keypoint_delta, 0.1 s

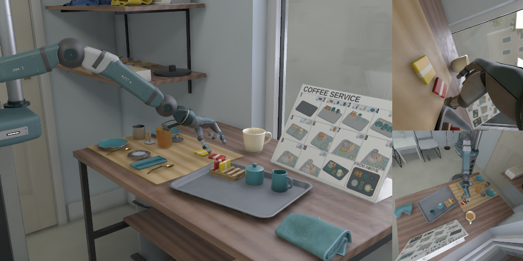R 60 528 1542, 48 84 -26, 72 -20 66, 40, tips 14 9 124, 15 85 125, 7 43 74. Base. Camera 586, -1 29 96, 100 2 0

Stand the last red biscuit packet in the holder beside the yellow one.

R506493490478516521494508513t500500500i500500500m500500500 B500500500
